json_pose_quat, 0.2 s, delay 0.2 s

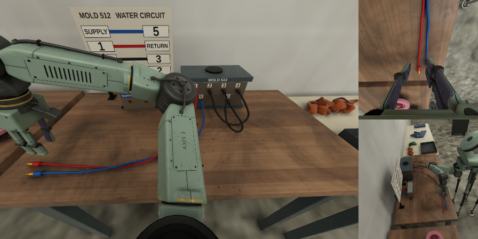R 501 390 120, 1 23 -97, -100 4 0, 36. Base. Head -2 40. Camera 241 -3 417, 76 -3 -64, -4 -100 0
{"arm": {"position": [0.501, 0.390, 0.120], "rotation": [0.084, -0.688, 0.716, 0.082], "gripper": 0.036}, "base": [0.000, 0.000, 0.000], "head": [-0.036, 0.700]}

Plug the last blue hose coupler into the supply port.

{"arm": {"position": [0.471, 0.447, 0.108], "rotation": [0.082, -0.731, 0.672, 0.091]}}
